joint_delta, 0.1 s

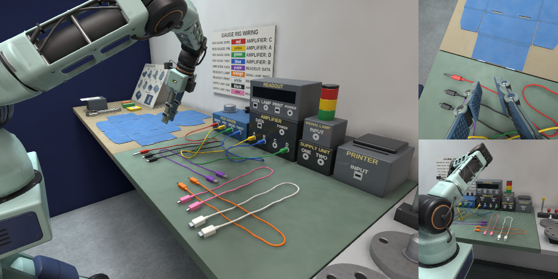R joints 18 61 68 79 -31 69 -77, 521 284 122, -23 36 -90, 86 51 -1, 28. Torso joints 304. Base. Camera 131 -537 355, 54 77 -35, 81 -58 -3

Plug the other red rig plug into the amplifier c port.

R464528524463478608331500 B500500500
